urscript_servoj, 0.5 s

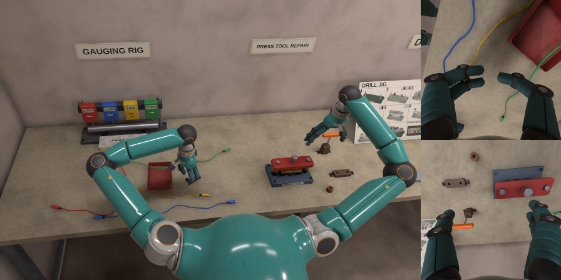R joints 7 119 50 90 115 -106 -65, 445 -424 1065, 9 1 -100, 3 100 1, 126, tips 0 -75 146, 12 74 147, -12 74 147. L joints 122 68 -66 120 108 -97 -69, 426 132 933, 1 0 -100, 87 50 1, 20, tips 0 19 130, 12 -19 131, -12 -18 131. Torso joints 346. Base. Camera -365 215 1923, 70 -15 -70, -16 -99 5
servoj([0.1148, 2.0724, 0.8649, 1.5628, 2.0158, -1.8506, -1.1335]) # right
rq_move(0) # right
set_thumb([0.000, -0.075, 0.146]) # right
set_index([0.012, 0.074, 0.147]) # right
set_middle([-0.012, 0.074, 0.147]) # right
servoj([2.1270, 1.1905, -1.1539, 2.0875, 1.8770, -1.6857, -1.2051]) # left
rq_move(214) # left
set_thumb([0.000, 0.019, 0.130]) # left
set_index([0.012, -0.019, 0.131]) # left
set_middle([-0.012, -0.018, 0.131]) # left
set_torso([0.346])
set_base([0.000, 0.000, 0.0000])

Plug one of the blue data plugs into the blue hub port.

servoj([0.1159, 2.0723, 0.8658, 1.5624, 2.0163, -1.8512, -1.1332]) # right
servoj([2.2444, 0.8116, -1.1703, 2.0884, 1.8952, -1.6455, -1.1988]) # left
set_index([0.012, -0.019, 0.130]) # left
set_middle([-0.012, -0.018, 0.130]) # left
set_base([0.000, 0.000, -0.0002])
